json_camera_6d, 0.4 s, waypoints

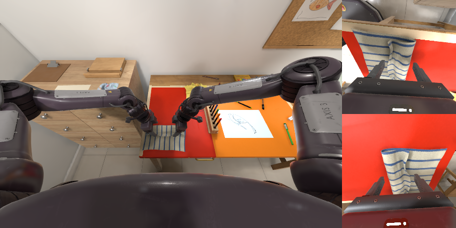R 23 84 683, -31 53 79, 0 83 -56, 84. L -95 86 685, 31 53 79, -1 -83 56, 78. Base. Head 0 56. Camera 1410, 0 -56 -83
{"right": {"position": [0.023, 0.084, 0.683], "rotation": [0.951, 0.170, 0.260, 0.003, 0.831, -0.556], "gripper": 0.084}, "left": {"position": [-0.095, 0.086, 0.685], "rotation": [-0.951, 0.180, 0.252, -0.008, -0.828, 0.560], "gripper": 0.078}, "base": [0.000, 0.000, 0.000], "head": [0.000, 0.977]}

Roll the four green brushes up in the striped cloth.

{"right": {"position": [0.023, 0.098, 0.706], "rotation": [0.951, 0.170, 0.260, 0.003, 0.832, -0.555], "gripper": 0.084}, "left": {"position": [-0.095, 0.100, 0.705], "rotation": [-0.951, 0.179, 0.252, -0.008, -0.829, 0.560], "gripper": 0.084}, "base": [0.000, 0.000, 0.000], "head": [-0.003, 0.977]}
